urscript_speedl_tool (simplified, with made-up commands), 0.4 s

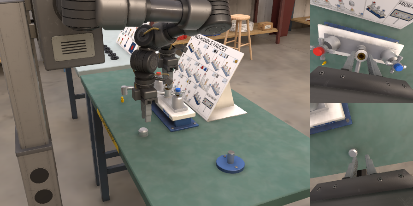R -44 553 1085, 0 100 0, 37 0 -93, 24. L 40 515 1310, 0 100 0, 36 0 -93, 35. Base. Camera 1505, -1 42 91, 100 2 0

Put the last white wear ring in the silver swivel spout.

right: speedl(in_tool([0.000, 0.000, 0.000, 0.00, 0.00, 0.00]), a=5)
right: rq_move(200)
left: speedl(in_tool([0.000, 0.000, 0.017, 0.00, 0.00, 0.00]), a=5)
left: rq_move(255)
set_base([0.000, 0.000, 0.000])
